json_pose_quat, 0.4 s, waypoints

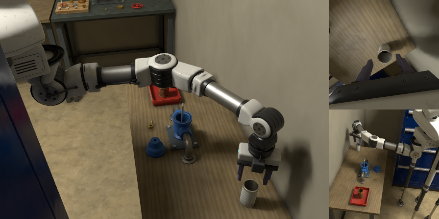R 664 -504 918, 0 0 -100, 71 -71 0, 65. Base. Camera 146 -868 1662, 39 67 -63, 86 -52 -1
{"arm": {"position": [0.664, -0.504, 0.918], "rotation": [0.000, 0.924, 0.383, -0.001], "gripper": 0.065}, "base": [0.000, 0.000, 0.000]}

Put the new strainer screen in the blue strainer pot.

{"arm": {"position": [0.663, -0.506, 0.878]}}
